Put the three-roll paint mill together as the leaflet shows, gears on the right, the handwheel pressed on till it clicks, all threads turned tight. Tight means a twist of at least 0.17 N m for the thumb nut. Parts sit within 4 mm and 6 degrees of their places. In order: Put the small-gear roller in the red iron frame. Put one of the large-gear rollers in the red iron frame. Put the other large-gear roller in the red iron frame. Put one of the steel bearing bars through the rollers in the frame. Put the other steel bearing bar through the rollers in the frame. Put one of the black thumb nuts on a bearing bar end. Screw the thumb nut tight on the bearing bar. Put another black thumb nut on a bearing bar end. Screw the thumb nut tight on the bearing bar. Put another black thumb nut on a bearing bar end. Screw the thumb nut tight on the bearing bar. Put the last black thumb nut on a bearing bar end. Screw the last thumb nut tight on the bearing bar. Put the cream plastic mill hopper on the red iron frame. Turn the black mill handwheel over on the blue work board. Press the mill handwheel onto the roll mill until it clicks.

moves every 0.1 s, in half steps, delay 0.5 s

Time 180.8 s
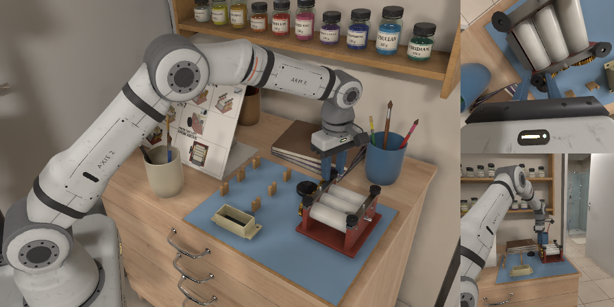C534 R550658448500600500424500435032e470567412

R500498500500460500500
R500500502500490500500
hold
R500498500500526500500
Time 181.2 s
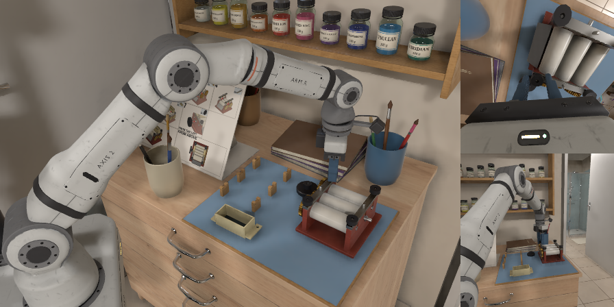C534 R550658448500600501485501401032e470567412

R500500500500574500500
R500500500502606500500
R500500500502616500500
R498500500502616500500
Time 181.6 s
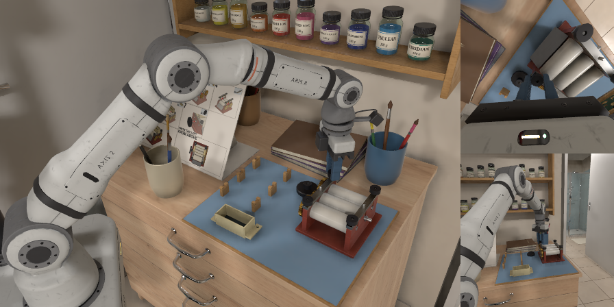C534 R550658448500600500513500401023e470568412

R498500500502616500500
R498500500502616500500
R498500500502618500500
R498500500502618500500
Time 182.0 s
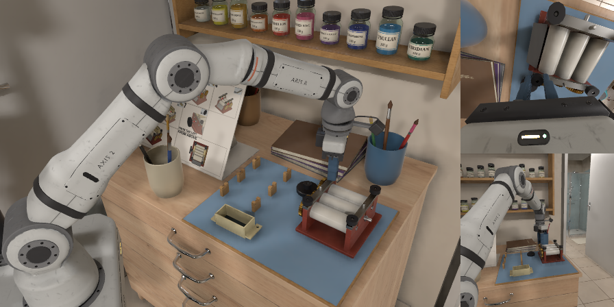C534 R550658448500600500447500415023e470568412

R498500500502616500500
R498500500502616500500
R498500500502616500500
R498500500502616500500
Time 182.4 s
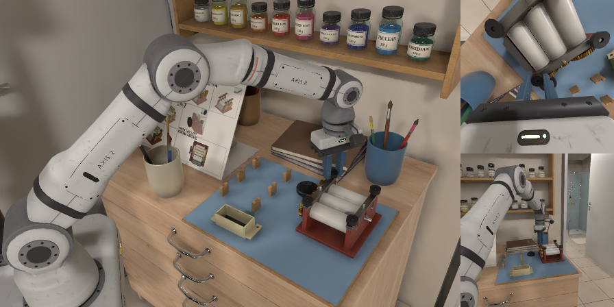C534 R550658448500600500401500487023e470567412

R498500500502618500500
R498500501502618500500
R498500501502616500500
R498500501502616500500
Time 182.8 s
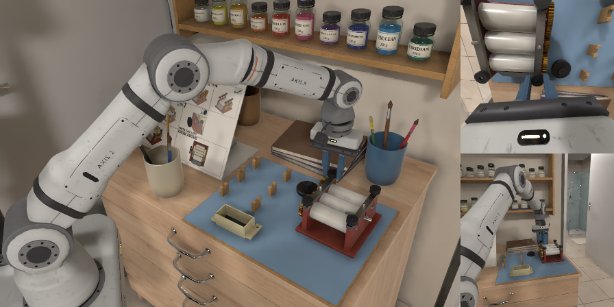C534 R550658448500600500419500559023e470567412

R498500501504616501500
R498500501504616501500
R498500501502616500500
R498500501502618500500
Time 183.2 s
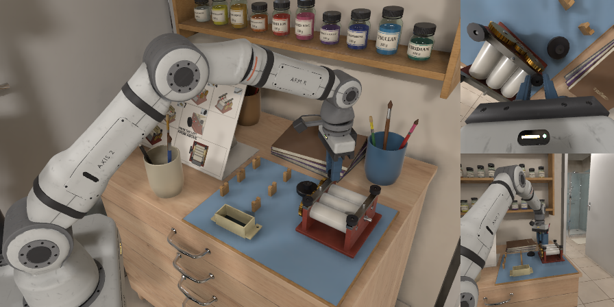C534 R550658448501600500505500600023e470567413

R498500501502618500500
R500500502502616500500
R500500502502616499500
R500500502502616499500
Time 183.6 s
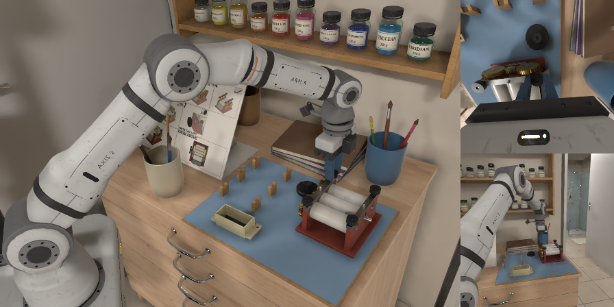C534 R550658448500600499580500560023e470567413

R500500502502616499500
R500500502502590499500
R500500502502544500500
hold
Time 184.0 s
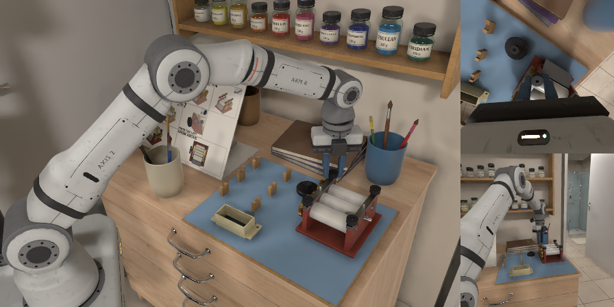C534 R550658448500600499597500476023e470568413

hold
R500500502502500500510
R500500502502500500509
hold
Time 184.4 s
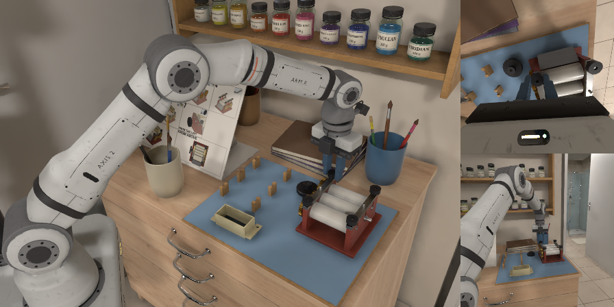C534 R550658448500600500565500424023e470568413

hold
R500500500500492500500
R500498498500454500500
R498498500500414500500
R498498500500396498500
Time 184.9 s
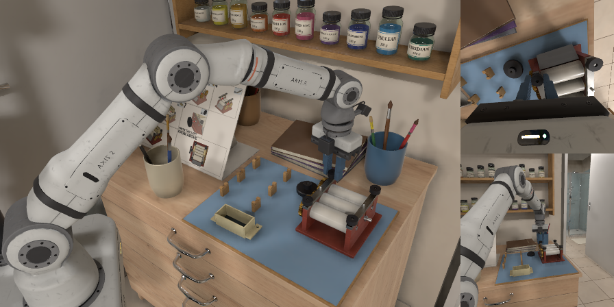C534 R550658448500600500564500423024e470568412

R500500500500392498500
R500500500500392500500
R500500500498392500500
R498500500498392500500
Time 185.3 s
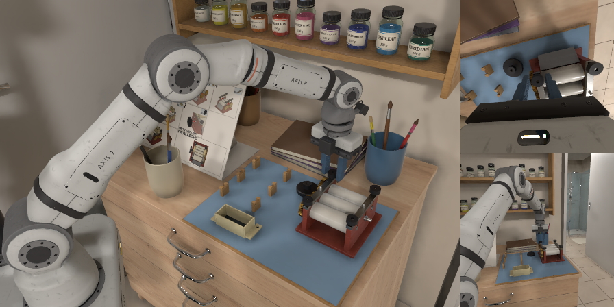C534 R550658448500600500574500433032e470568413

R498500500500392500500
R500500500500392500500
R500500500500392500500
R498498500498392500500
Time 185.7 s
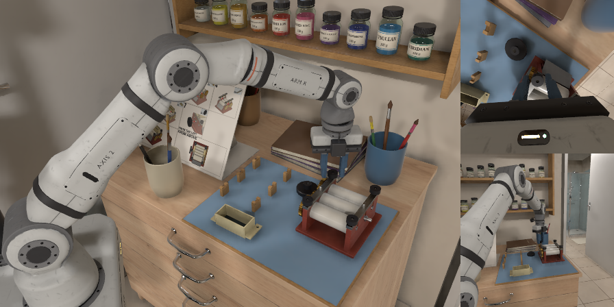C534 R550658448500600501599500517032e470567412

R499498498499392498500
R500500500500392500500
R500500500500392500500
R500500500500392500500
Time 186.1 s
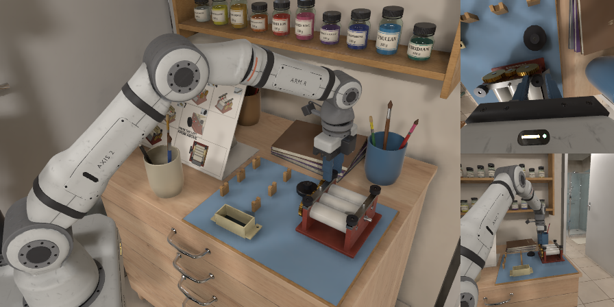C534 R550658448500600501563500577032e470567412

R499498498498398500468
R500500498498436500500
hold
hold
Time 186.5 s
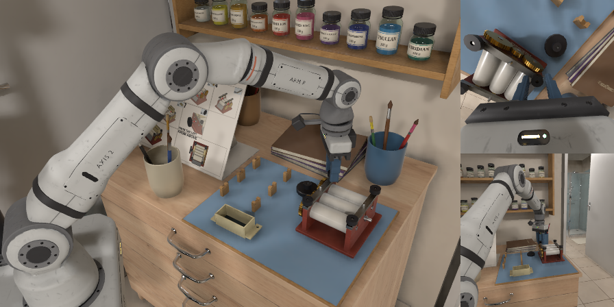C534 R549658448500600501477499597032e470567412

hold
hold
R498500501500506500500
R498500501500540500500
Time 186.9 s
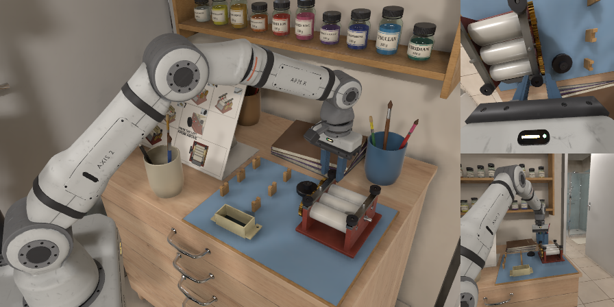C534 R550658448500600500427500568024e470567412

R498500501502576500500
R498500501502592500500
R498500501502596500500
R500500502502596500500
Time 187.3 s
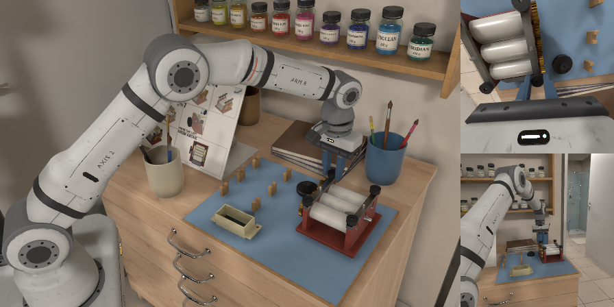C534 R550658448500600500428500569023e470567412

R500500502502596500500
R500500502502594500500
R500500502502594500500
R500500502502596500500
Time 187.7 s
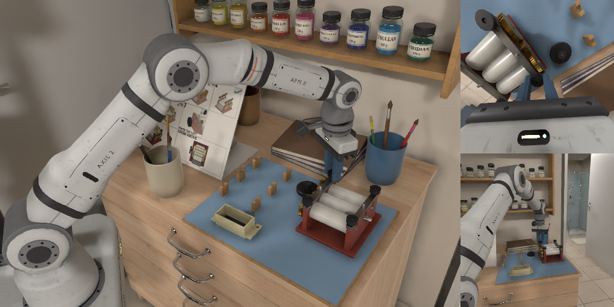C534 R550658448500600500474500597023e470567412

R500500502502596500500
R500500502502590500500
R500500500502584499500
R500500500502574499500
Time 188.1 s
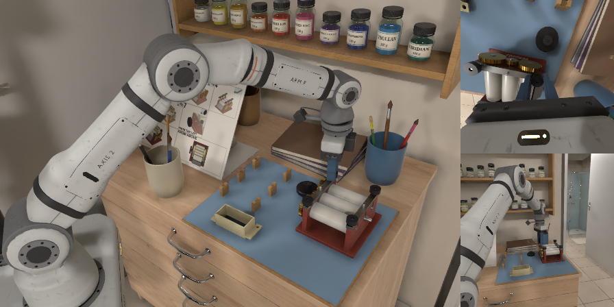C534 R550658448500600499552500585023e470567413

R500500500502562500500
R500500500502550500500
R498500500502540500500
R498500500500530500500
